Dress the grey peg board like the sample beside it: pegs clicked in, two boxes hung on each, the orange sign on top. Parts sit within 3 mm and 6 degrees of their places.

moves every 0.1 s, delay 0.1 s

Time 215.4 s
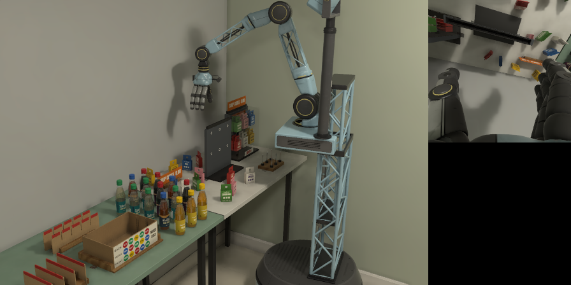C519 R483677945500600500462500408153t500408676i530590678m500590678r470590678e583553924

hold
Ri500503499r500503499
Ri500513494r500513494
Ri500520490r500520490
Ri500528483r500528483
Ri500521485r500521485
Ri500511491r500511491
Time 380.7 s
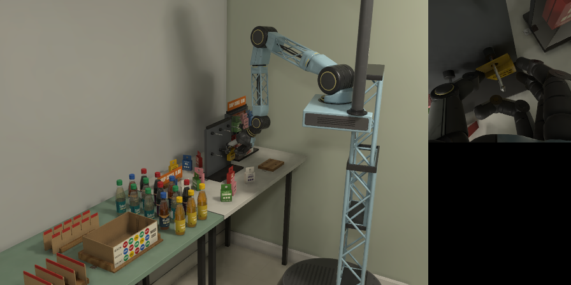C519 R526754953447576537580531551062t500459676i530539678m500543678r470475619e565586940

R514490489
R521489480500502500500
R524490470500505500500e493496491
R521494461500509500500e482502484
R516496454500513500500
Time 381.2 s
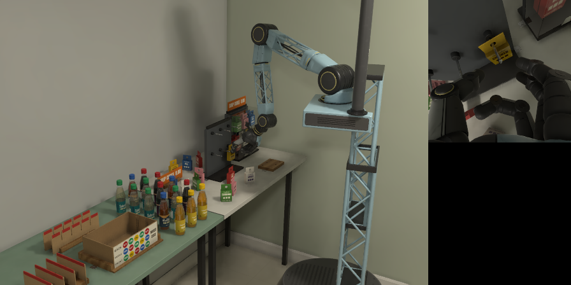C519 R536749940450576541584531545061t500459676i530539678m500543678r470475619e563583936

R514498450501515499500
R513499449501515499500
R513499448501516499500
R512499449500516499500e469518468
R512499451500515499500e471517468
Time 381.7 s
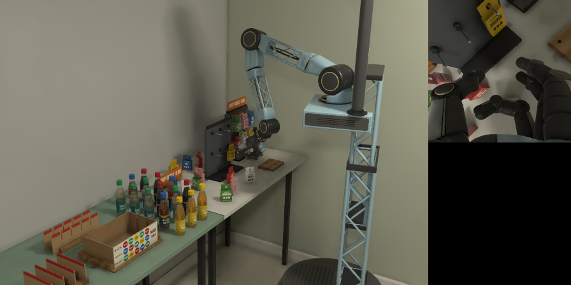C519 R543748913464577553593530520061t500459676i530539678m500543678r470475619e548591922

R511499455501514499500e475518472
R508499465501511500500
R505500478500507500500
R502500489
R501500497500501500500
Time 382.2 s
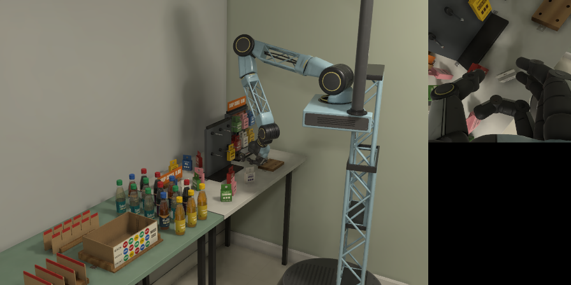C519 R547747898473577559595530505061t500459676i530539678m500543678r470475619e539597913

hold
hold
Ri500504500m500501500
hold
hold
hold
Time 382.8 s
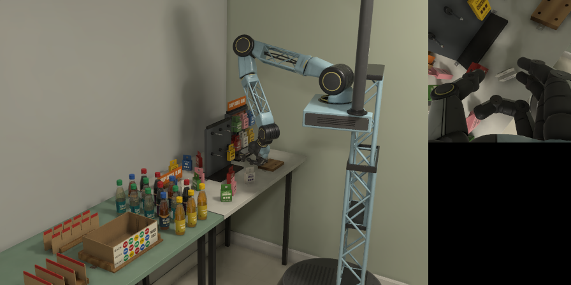C519 R547747898473576559595530504062t500459676i530542678m500544678r470475619e539597913

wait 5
R499505500
R497512500
R497521500500501499500
R498528500
R499532501
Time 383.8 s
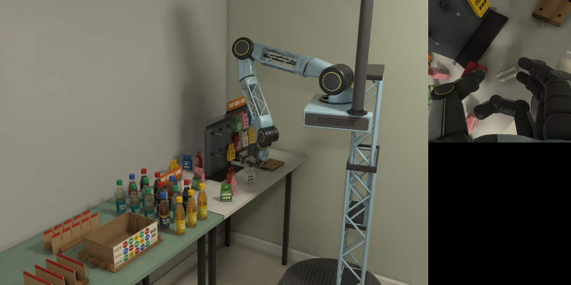C519 R546754898474577559596529504062t500459676i530542678m500544678r470475619e537605913

R500531500
R500526500
R500520500
R500513500
R501507500
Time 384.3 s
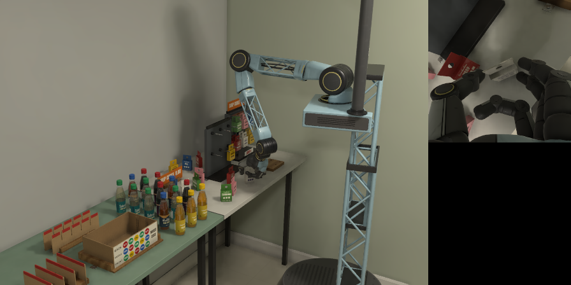C519 R546768898474576559596529504062t500459676i530542678m500544678r470475619e535618913

R500503500
hold
hold
hold
Rt500504500i500492500
hold
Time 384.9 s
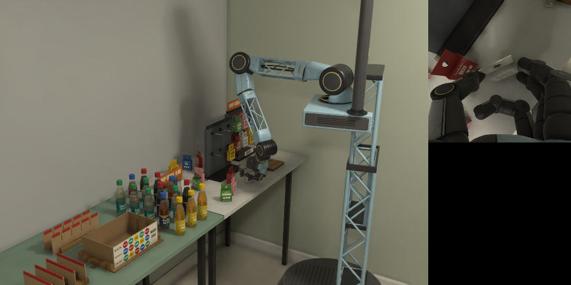C519 R546769898474577559596529504061t500459676i530541678m500544678r470475619e535619913

Ri500492500
Ri500493500
hold
Rt500502499i500494500
Rt500503499i500492500
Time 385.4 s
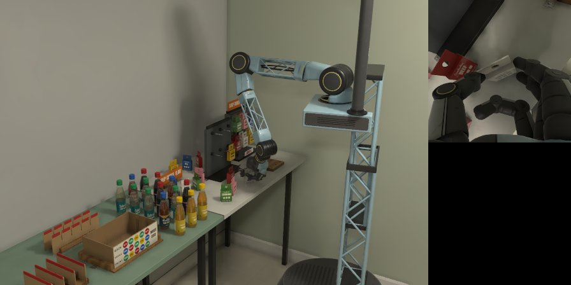C519 R546769898474577559596529504059t500462676i530533678m500544678r470475619e535619913

Rt500504498i500491499
Rt500505498i500491498
Rt500506498i500491497
Rt500507499
hold
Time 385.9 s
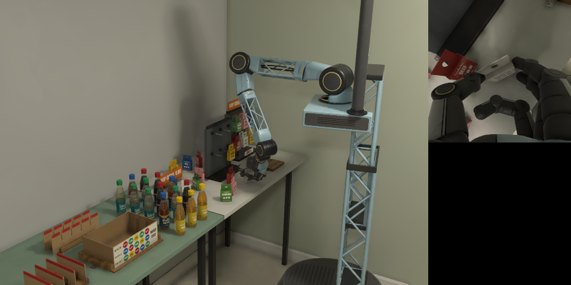C519 R546769898474577559596529504058t500463675i530531678m500544678r470475619e535619913

R501499500
R501495500
R500489501500499500500
R498480504500498500500
R497473510500495500500
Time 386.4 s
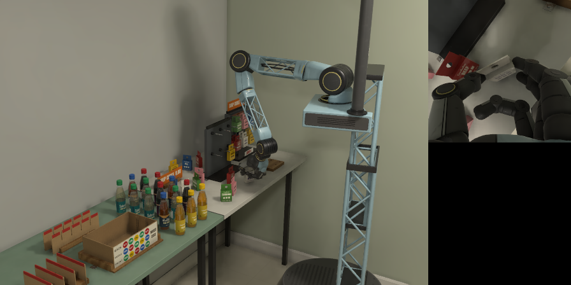C519 R546764898473577558596529505058t500463676i530531678m500544678r470475619e536614913

R495473521500491500500
R492478531500487499500
R487483537500484499500
R482487537500482500500
R477491535499482500500e519471513
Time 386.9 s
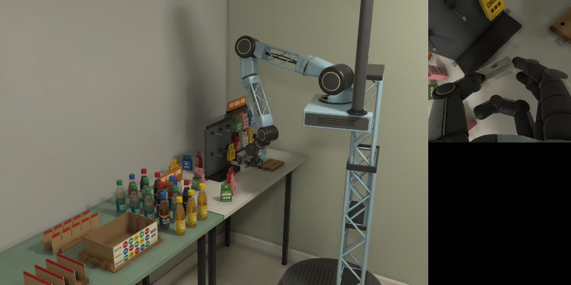C519 R540753914461577550592528528058t500463676i530531678m500544678r470475619e545595921

R473495532499483500500e517474512
R473497527500486499500
R476500522500490500500
R482502514500495500500
R489502508
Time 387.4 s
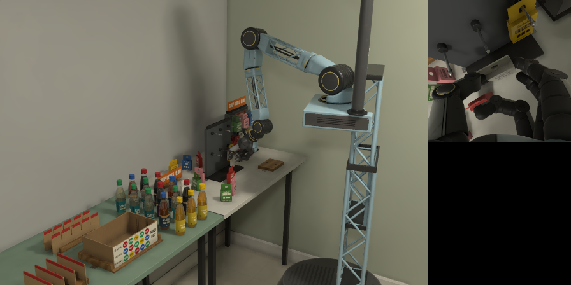C519 R527753927451578540584528548058t500463676i530531678m500544678r470475619e551587925

R494500503
R499500501
hold
hold
R498500500
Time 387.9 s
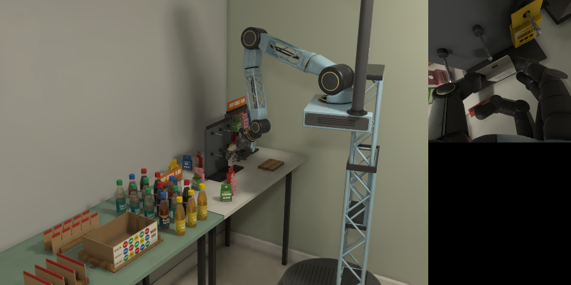C519 R526753928451578540584527548058t500463676i530531678m500544678r470475619e551587925

R496501500499500501500
R493501502
R491501505
R488500506500500501500
R486500507
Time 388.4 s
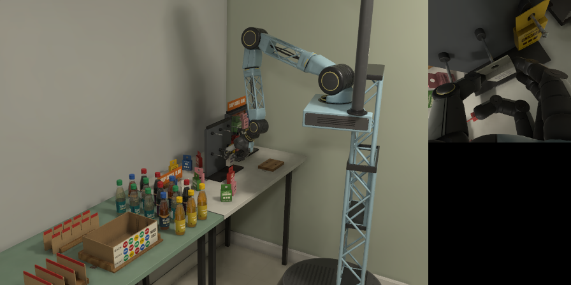C519 R522753930451577540583529547058t500463676i530531678m500544678r470475619e552587926

R485500510
R484500511
R486501509
R489501507e498500497
R494501504e498500497
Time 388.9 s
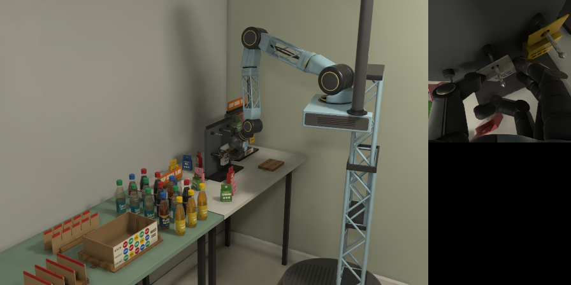C519 R514754935450577540583529547058t500463676i530531678m500544678r470475619e551587926

R496501502e499500499
R499500501e500501501
hold
hold
hold
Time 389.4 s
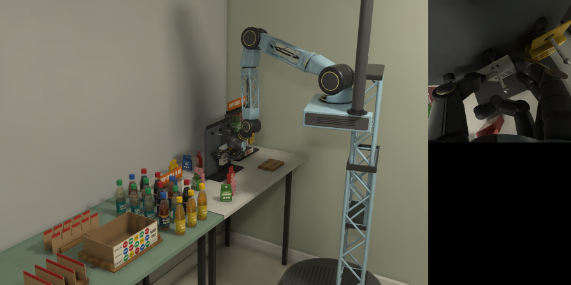C519 R513754935450577540583529547058t500463676i530531678m500544678r470475619e551587925

Rt500496500i500508500m500499500
Rt500495500
Rt500493500i500508500
R500500500t500496500i500505500
Rt500499500i500501500
Rt500501500i500499500
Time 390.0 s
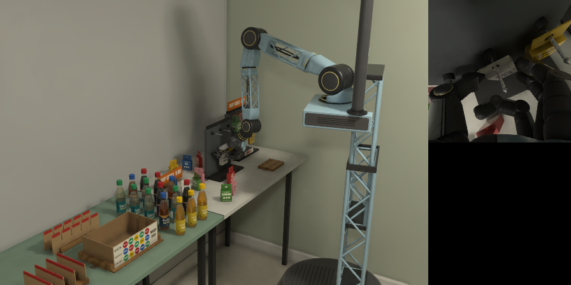C519 R513754935450577540583529547063t500458676i530539678m500543678r470475619e551587925

Rt500502500
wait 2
R501498499
R503496498
R509492493
R516489488
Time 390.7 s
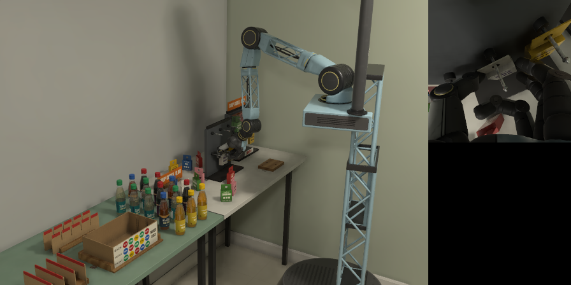C519 R514753934450577540583529547061t500459676i530539678m500543678r470475619e552585925

R520488478500498500500
R520490468500497500500e495495490
R515493458500495500500e488500484
R508496452500494500500e484505480
R505497450501493500500
